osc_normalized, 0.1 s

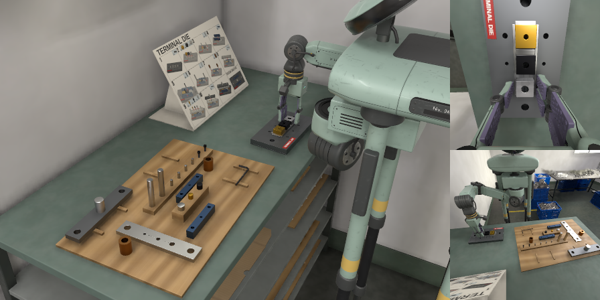R 478 -287 899, 0 1 -100, 100 -1 0, 40. Base. Camera -77 1091 1707, 43 -72 -54, -86 -51 1

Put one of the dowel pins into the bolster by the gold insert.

[0.001, 0.004, 0.044, 0.000, 0.000, 0.000, 0.34, 0.000, 0.000, 0.000]
